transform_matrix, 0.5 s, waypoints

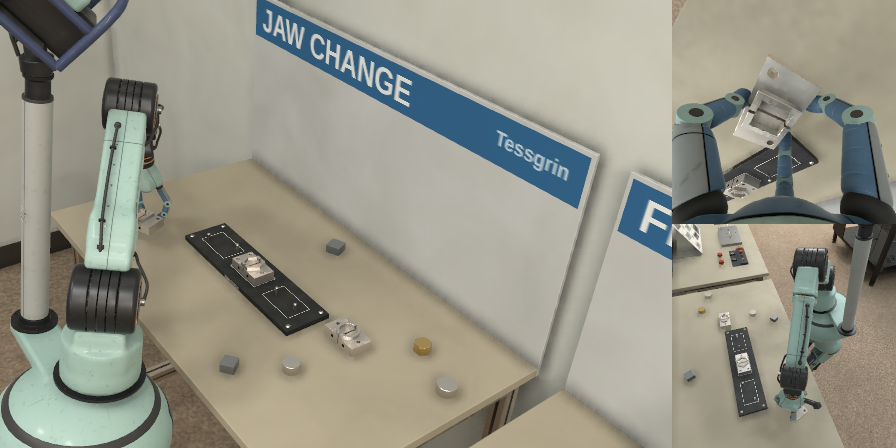R 275 502 74, 1 1 -100, 93 38 1, 60, tips 0 -48 147, 28 17 145, -28 18 145. Base. Camera -412 -1093 1128, 54 66 -53, 80 -60 7
matrix: -0.376 0.927 0.007 0.275 0.927 0.376 0.010 0.502 0.006 0.010 -1.000 0.074; gripper: 0.060; thumb: 0.000 -0.048 0.147; index: 0.028 0.017 0.145; middle: -0.028 0.018 0.145
base: 0.000 0.000 0.000

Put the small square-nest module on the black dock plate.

matrix: -0.045 0.999 -0.005 0.415 0.999 0.045 0.011 0.383 0.011 -0.004 -1.000 0.075; gripper: 0.045; thumb: 0.000 -0.025 0.142; index: 0.025 0.002 0.142; middle: -0.024 0.002 0.141
